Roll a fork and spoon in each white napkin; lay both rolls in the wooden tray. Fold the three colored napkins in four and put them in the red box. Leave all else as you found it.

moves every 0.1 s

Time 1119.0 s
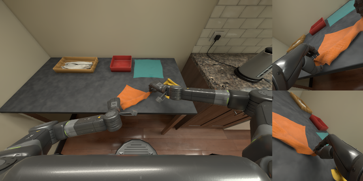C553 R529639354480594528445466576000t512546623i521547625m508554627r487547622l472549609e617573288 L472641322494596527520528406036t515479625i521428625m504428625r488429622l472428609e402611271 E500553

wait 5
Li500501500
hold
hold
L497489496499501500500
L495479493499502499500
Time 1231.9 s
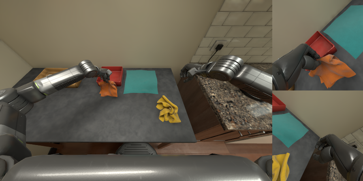C553 R573598346498599514487486598022t515529624i521565625m504565625r487565622l472567609e635560261 L447626368500600500484500401000t514460624i521448626m502451626r487453621l472451609e387573288 E500553

L500496519
L500497520502502500500e508496510
L499497522502502500500
L499498522502503500500
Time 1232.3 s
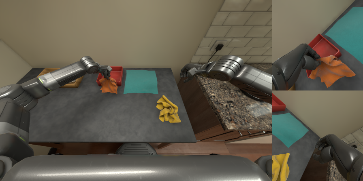C553 R573598346498599514487486598022t515529624i521565625m504565625r487565622l472567609e635560261 L448625376500600502481502402000t514460624i521448626m502451626r487453621l472451609e390572292 E500553

L499499522502502499500
L500500522503501499500
L499502522
L500503521503500500500
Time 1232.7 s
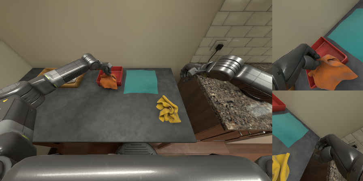C553 R573598346498599514487486598022t515529624i521565625m504565625r487565622l472567609e635560261 L447625385501600504479505402000t514460624i521448626m502451626r487453621l472451609e395573296 E500553

L499504520
L499505519503500499500
L499506519503500499500
L499507517503500499500
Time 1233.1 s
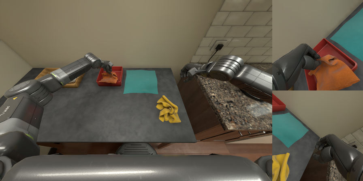C553 R573598346498599514487486598022t515529624i521565625m504565625r487565622l472567609e635560261 L447628394502600508479508402000t514460624i521448626m502451626r487453621l472451609e400574299 E500553

L500508516503500500500
L500509515503500500500
L500509513503500500500
L499510512
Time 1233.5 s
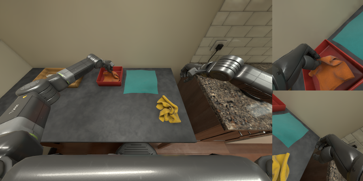C553 R573598346498599514487486598022t515529624i521565625m504565625r487565622l472567609e635560261 L447631400502599511479511403000t514460624i521448626m502451626r487453621l472451609e405576301 E500553

L499510511502499499500
L499510510503500499500
L499510509503500499500
L499509508503500500500
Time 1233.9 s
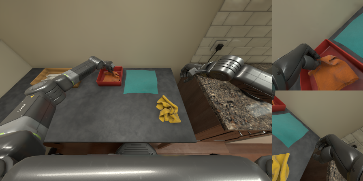C553 R573598346498599514487486598022t515529624i521565625m504565625r487565622l472567609e635560261 L447636405503599514479514403000t514460624i521448626m502451626r487453621l472451609e410579303 E500553

L500509508503500500500
L500509507503500500500
L499509506503500499500
L499509505
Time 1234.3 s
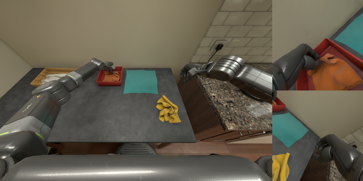C553 R573598346498599514487486598022t515529624i521565625m504565625r487565622l472567609e635560261 L447640408504598517479518404000t514460624i521448626m502451626r487453621l472451609e413581304 E500553

L499506503
hold
hold
hold
Lt505469485i498519491m503508495r500498501l500498500
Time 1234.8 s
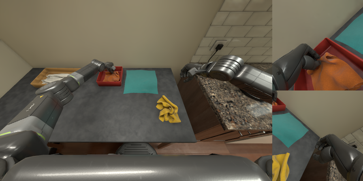C553 R573598346498599514487486598022t515529624i521565625m504565625r487565622l472567609e635560261 L447641409504598518480519404000t514460624i521448626m502451626r487453621l472451609e415581305 E500553

Lt503485493i499507496m502499497r499491501l499494500
Lt501504499i500493499m501488500r500488500l499483501
Lt500512501i499488500m501487500r500485500l500484500
Lt500515502i499489499m500489500l501490499
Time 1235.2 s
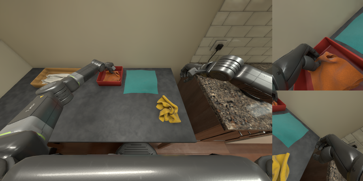C553 R573598346498599514487486598022t515529624i521565625m504565625r487565622l472567609e635560261 L447642409504598518480519404007t515463623i521441625m503442625r487441622l471437610e415582305 E500553

Lt500509501i500493500m501490500r500494500l501496499
Li500498500m501493500
Lm501494500
Li500501500
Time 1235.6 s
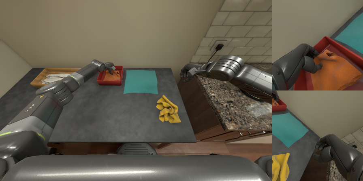C553 R573598346498599514487486598022t515529624i521565625m504565625r487565622l472567609e635560261 L447642409504598518480519404023t515472624i521434625m504433625r487435622l472433609e415582305 E500553

Lt500498500m500497500r500501500l500502500
Lt500492498i500504499m500502500r500503500l500504500
Lt501487496i500506498m499504499
Lt501486496i500507498m499505499
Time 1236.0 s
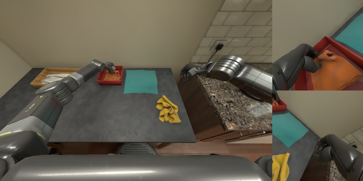C553 R573598346498599514487486598022t515529624i521565625m504565625r487565622l472567609e635560261 L447642409504598518480519404014t516464622i521438624m504433624r487437622l472436609e415581305 E500553

Lt501490497
Lt499511503i500495501m500499501r500497500l500496500
Lt499509503i500497501r501500500l500499500
Lt500502501i500501500m500500501r500503500l500502500
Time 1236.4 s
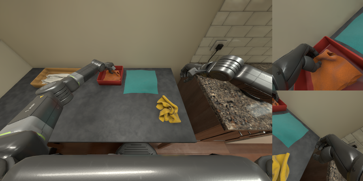C553 R573598346498599514487486598022t515529624i521565625m504565625r487565622l472567609e635560261 L447641409504598518480519404015t515465623i521438624m504434625r488436622l472434609e415581305 E500553

Lt500506502i500497501r500498500l500498500
hold
Lt499506501m500501500
Li500499500
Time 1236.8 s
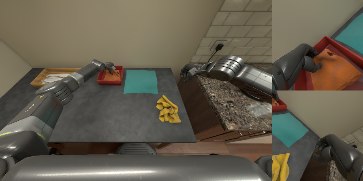C553 R573598346498599514487486598022t515529624i521565625m504565625r487565622l472567609e635560261 L447642409504598518480519404021t515471624i521435625m504435625r487435622l472433609e415581305 E500553

hold
hold
L499494499
L499488498
L499481497e491490500
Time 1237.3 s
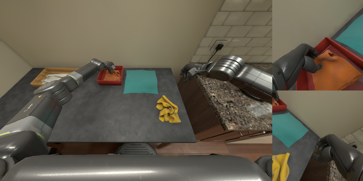C553 R573598346498599514487486598022t515529624i521565625m504565625r487565622l472567609e635560261 L447639409504598518480519404021t515471624i521435625m504435625r487435622l472432609e414581304 E500553

L499476495e487486499
L499474494e487487498
L500474493499500500500
L500476493
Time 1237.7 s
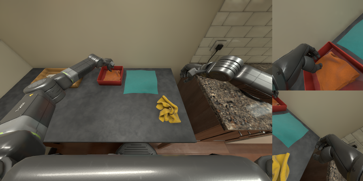C553 R573599346498599514487486598022t515529624i521565625m504565625r487565622l472567609e635560261 L447630407504598518480518404021t515471624i521435625m504435625r487435622l472432609e409576304 E500553

L499478493499500500500
L499485495
L499492497
hold
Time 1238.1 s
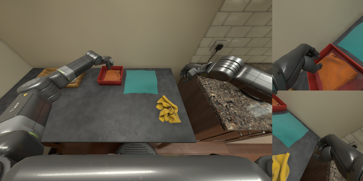C553 R573599346498599514487486598022t515529624i521565625m504565625r487565622l472567609e635560261 L447625406504598517480518404021t515471624i521435625m504435625r487434622l472432609e407574303 E500553

hold
R498499499t500499500i500501500m500501500r500502500l500501500 L501499498t500501500i500499500m500499500r500499500
R492502501t500493500i500506500m500507500r500507500l500507500 L507495494499499500500t500507500i500494500m500494500r500494500l501494500
R485505503499500500500t500492500i500508500m500508500r500508500l500508500 L514492490498499500500t500508500i500492500m500492500r500492500l501492500
R480508505498499500500 L519489488497499501500
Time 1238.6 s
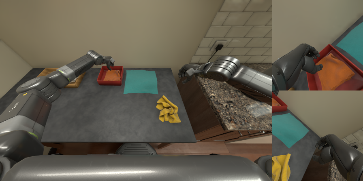C553 R571600347498599513487486598033t515523624i521570625m504571625r487571622l472573609e634562263 L450624404504599516480516403031t515476624i521430625m504430625r487429622l473427609e406574303 E500553

R479509506498499499500 L520490486497499501500l500497500
R479510507497500499500 L522491484497498500500
R478511507 L522492482497498500500
R476512507498500500500 L525494480497498500500
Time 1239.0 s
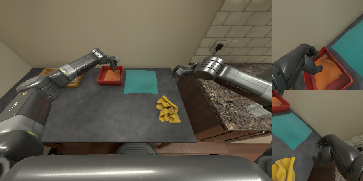C553 R563604350499600510486490599038t515521624i521573625m504573625r487573622l472575609e629566272 L458621398502599512482512402037t515479624i521427625m504427625r487426622l473424609e407573304 E500553

R476514507498499500500 L527497477497499501500
R476515509497499500500 L530501473497499501500e504500502
R476517509498500499500 L532503470497499501500e505500503
R475518509498500499500 L533504468497499500500
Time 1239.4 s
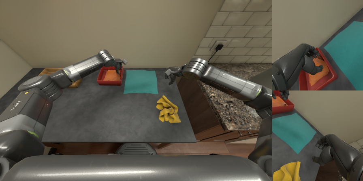C553 R555610353499600507485493599038t515521624i521573625m504573625r487573622l472575609e623571281 L468620390501600509484509402037t515479624i521427625m504427625r487426622l473424609e408573304 E500553

R476519509498500500500 L532506467497499500500
R478519509498500500500 L528508467498499500500
R481521508498500500500 L524509468498499500500
R483522506498500499500e485508513 L516510471497499500500
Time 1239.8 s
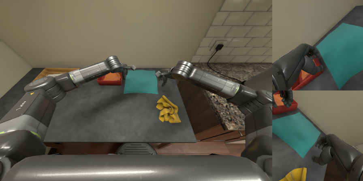C553 R545618357499600503485497599038t515521624i521573625m504573625r487573622l472575609e615576288 L481624376501600505486506401037t515479624i521427625m504427625r487426622l473424609e411576304 E500553

R486523505 L509511475
R489524505499500500500 L504514479498500500500
R491525504499500500500 L502518481498500500500
R493526502498500500500 L501521483
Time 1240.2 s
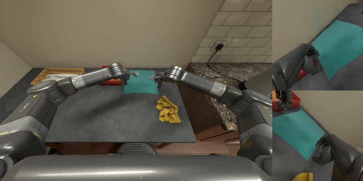C553 R540628359500600501485499599038t515521624i521573625m504573625r487573622l472575609e611580291 L484629367501600502486502401037t515479624i521427625m504427625r487426622l473424609e410579303 E500553

R494526502 L500523485498500501500
R495525502 L500523487e500509496
R496522501500500500500 L500522488499500500500e499507496
R498514500 L500514492e500505497
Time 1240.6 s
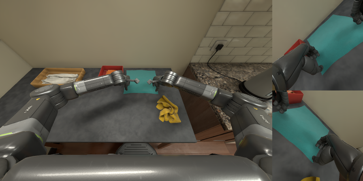C553 R539638360500600499485501599038t515521624i521573625m504573625r487573622l472575609e608584291 L484638362500600500486500401037t515479624i521427625m504427625r487426622l473424609e410583301 E500553

hold
R499500499
hold
R500499499
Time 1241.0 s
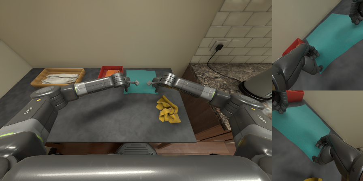C553 R538641360500600499485501599038t515521624i521573625m504573625r487573622l472575609e607585291 L485641361500600500486500401037t515479624i521427625m504427625r487426622l473424609e410584301 E500553

hold
hold
R501498500
hold
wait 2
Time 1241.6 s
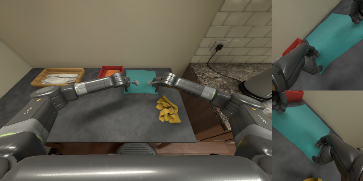C553 R539641360500600499485501599038t515521624i521573625m504573625r487573622l472575609e607585291 L484641361500600500486500401037t515479624i521427625m504427625r487426622l473424609e410584301 E500553

R499503500 L499503500
R499507500 L499508501
R499510501 L499511501
R500509501 L499509501
